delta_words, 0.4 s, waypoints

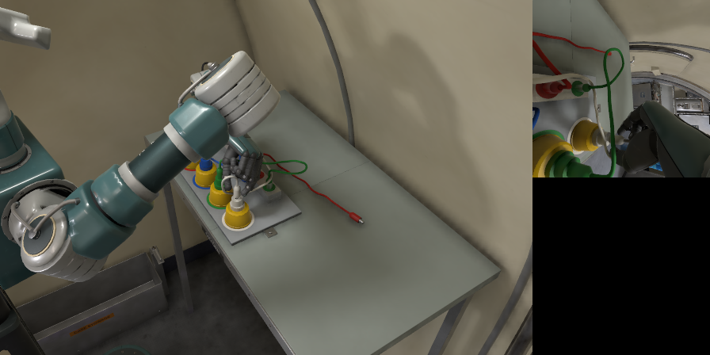R -62 690 728, -24 81 -54, 92 1 -39, 12, tips 15 28 124, 15 65 126, 6 44 74, -10 40 66, -21 39 60. Base. Camera 794, 0 67 74, 100 0 0

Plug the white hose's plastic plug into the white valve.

R left 1 up 16 near 3 tipaway 25 tipright 12 close 1t500501500i500500500m500500500r500500500l500500499 B500500500
